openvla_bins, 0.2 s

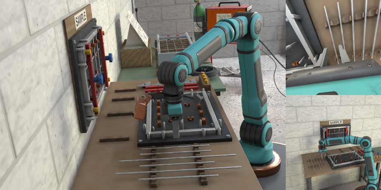R 120 135 1290, 9 93 35, -2 35 -94, 34. Camera 663, -8 -94 -34

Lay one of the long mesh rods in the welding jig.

124 140 100 128 128 128 78
